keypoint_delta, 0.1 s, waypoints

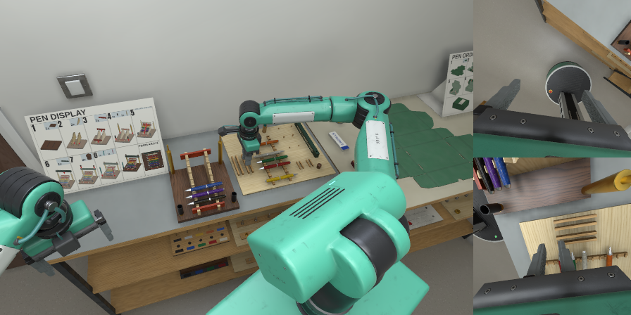R 66 809 704, 1 100 -6, -29 6 96, 22. L -303 584 245, 0 100 0, 78 0 63, 110. Camera 915, 3 75 66, 100 -4 0

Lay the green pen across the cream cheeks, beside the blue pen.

R579522551501500500501500500 L500500500499500499499500500
